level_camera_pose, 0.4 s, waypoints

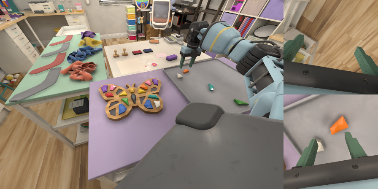R 287 364 615, -1 100 -1, 98 1 21, 59. L -433 144 -108, 0 100 0, -73 0 -68, 110. Base. Head -43 46. Camera 430, 0 72 70, 100 0 0
R572591404499600499598501521059 L392536223500600500427500432110 B500500500 E500500

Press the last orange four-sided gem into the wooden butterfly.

R577593406499600500598501521059
